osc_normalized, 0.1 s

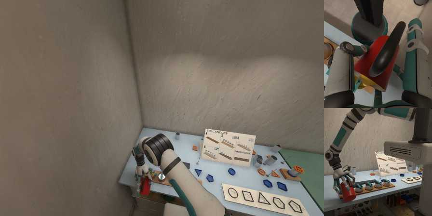R 327 391 924, -42 -28 -86, 29 86 -42, 77, tips 0 -46 146, 99 -33 140, 26 38 146, -27 39 146, -89 -29 145. Base. Camera 28 208 1854, 79 15 -59, 19 -98 0

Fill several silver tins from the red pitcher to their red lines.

[0.004, 0.000, 0.004, 0.011, 0.010, 0.000, 0.21, 0.000, 0.000, 0.000, 0.000, 0.000, 0.000, 0.000, 0.000, 0.000, 0.000, 0.000, 0.000, 0.000, 0.000, 0.000, 0.000, 0.000, 0.000]
